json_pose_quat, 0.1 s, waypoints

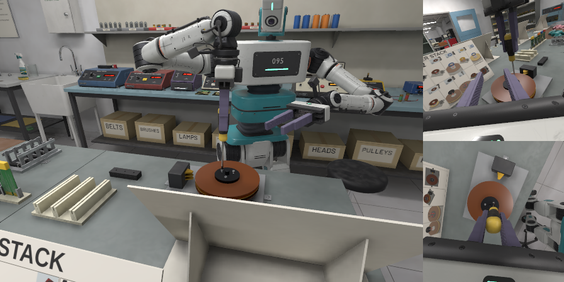R 431 -299 227, 1 -2 -100, -96 29 -1, 29. L 450 -141 210, 35 -92 -16, -94 -34 -10, 52. Base. Camera 1046 -474 463, -89 20 -41, 22 97 -1
{"right": {"position": [0.431, -0.299, 0.227], "rotation": [0.002, 0.594, -0.804, 0.009], "gripper": 0.029}, "left": {"position": [0.450, -0.141, 0.210], "rotation": [0.341, 0.606, -0.461, 0.551], "gripper": 0.052}, "base": [0.000, 0.000, 0.000]}

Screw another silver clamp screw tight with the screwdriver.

{"right": {"position": [0.434, -0.302, 0.225], "rotation": [0.000, 0.156, -0.988, 0.006], "gripper": 0.019}, "left": {"position": [0.451, -0.142, 0.210], "rotation": [0.342, 0.605, -0.461, 0.552]}}
